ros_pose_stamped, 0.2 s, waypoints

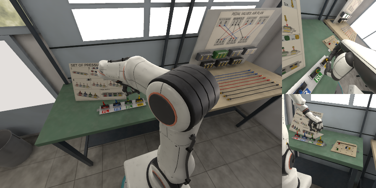R 548 32 975, 1 -2 -100, 26 -97 2, 0, tips 24 50 154, 26 80 157, 9 63 93, -14 59 83, -31 58 75. Base. Camera 19 132 1492, 68 -21 -70, -30 -95 0
pose: {position: {x: 0.5482, y: 0.0318, z: 0.9751}, orientation: {x: 0.992, y: 0.129, z: 0.002, w: 0.010}}
gripper: {position: 0.0000}
thumb: {thumb_x: 0.0242, thumb_y: 0.0498, thumb_z: 0.1541}
index: {index_x: 0.0258, index_y: 0.0798, index_z: 0.1567}
middle: {middle_x: 0.0094, middle_y: 0.0626, middle_z: 0.0926}
ring: {ring_x: -0.0144, ring_y: 0.0593, ring_z: 0.0828}
little: {little_x: -0.0305, little_y: 0.0581, little_z: 0.0750}
base: {forward: 0.0000, left: 0.0000, turn_left: 0.000}

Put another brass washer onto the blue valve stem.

pose: {position: {x: 0.5524, y: 0.1283, z: 0.9561}, orientation: {x: 0.990, y: 0.143, z: 0.002, w: -0.002}}
gripper: {position: 0.0004}
thumb: {thumb_x: 0.0246, thumb_y: 0.0518, thumb_z: 0.1531}
index: {index_x: 0.0266, index_y: 0.0790, index_z: 0.1554}
middle: {middle_x: 0.0093, middle_y: 0.0626, middle_z: 0.0925}
ring: {ring_x: -0.0147, ring_y: 0.0598, ring_z: 0.0824}
little: {little_x: -0.0297, little_y: 0.0574, little_z: 0.0755}
base: {forward: -0.0001, left: -0.0004, turn_left: 0.000}
